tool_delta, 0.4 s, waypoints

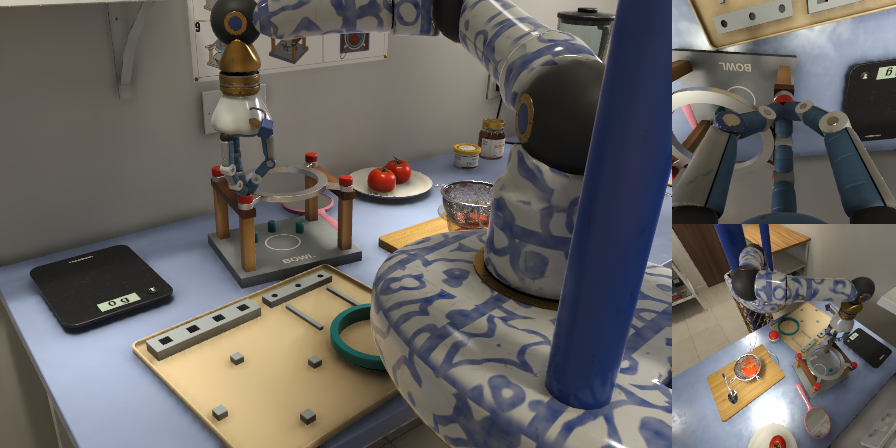R -141 353 918, 0 100 0, -100 0 -1, 0, tips 0 -8 146, 7 2 146, -5 3 147. Base. Camera 526, 1 42 91, 100 -1 0

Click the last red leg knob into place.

R500499510500501500514t500517491i478489485m522488485 B500500500
